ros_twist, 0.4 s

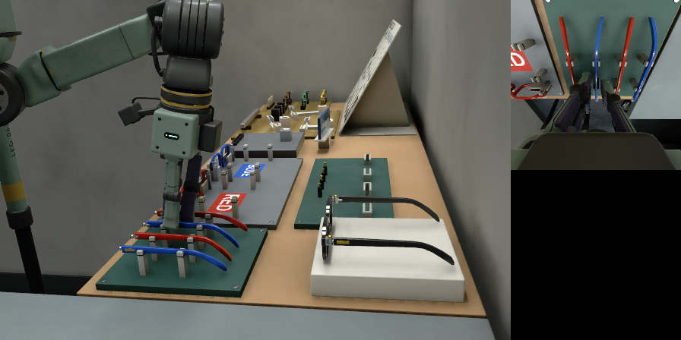R 642 -214 860, -21 0 -98, 1 -100 0, 16. Camera 903 -825 1119, -22 93 -30, 98 21 -7

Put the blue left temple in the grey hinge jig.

twist: {linear: {x: 0.000, y: 0.000, z: -0.002}, angular: {x: 0.00, y: 0.00, z: 0.00}}
gripper: {position: 0.000}
